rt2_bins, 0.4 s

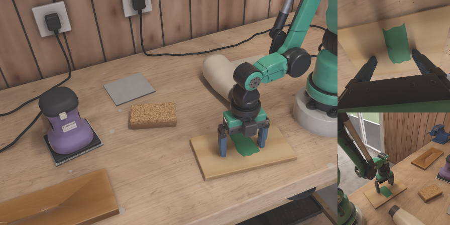R 236 20 24, 0 0 -100, -99 14 0, 76. Camera 534 471 582, -23 -72 -65, -93 36 -8

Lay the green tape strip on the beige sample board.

0 128 128 128 128 128 128 0
